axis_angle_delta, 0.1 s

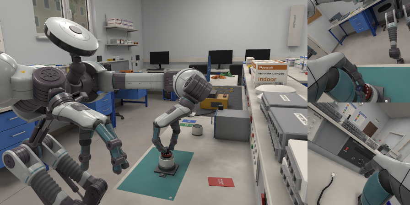R 585 -484 193, 27 -16 -95, 91 -28 31, 119, tips 21 -14 152, 30 130 154, 6 130 154. L 649 -132 97, 0 -1 -100, 80 60 0, 13, tips 22 -40 153, 34 -74 155, 9 -73 154. Base. Camera 877 -919 458, -32 92 -22, 94 33 -2

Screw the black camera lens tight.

right position: 0.0 0.0 0.0; rotation: 0.75 -0.41 0.52 0.1; thumb: 0.0 0.0 0.0; index: 0.0 0.0 0.0; middle: 0.0 0.0 0.0
left position: -0.1 -0.1 -0.3; rotation: 0.12 0.00 -0.99 6.0; gripper: 1.3; thumb: 0.0 0.1 0.0; index: 0.0 -0.1 0.0; middle: 0.0 -0.1 0.0
base: 0.0 0.0 0.0
